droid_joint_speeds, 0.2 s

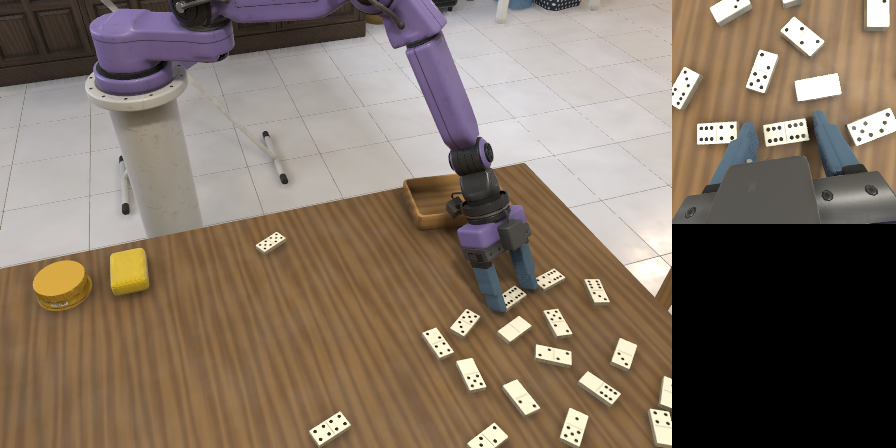R joints -22 21 72 79 84 -14 -62, 670 10 20, 50 -23 -84, -42 -91 0, 62. Camera 713 -635 675, -35 66 -66, 89 46 -1

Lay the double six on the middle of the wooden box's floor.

[-0.15, 0.19, 0.05, -0.08, 0.10, 0.03, -0.15, 0.34]
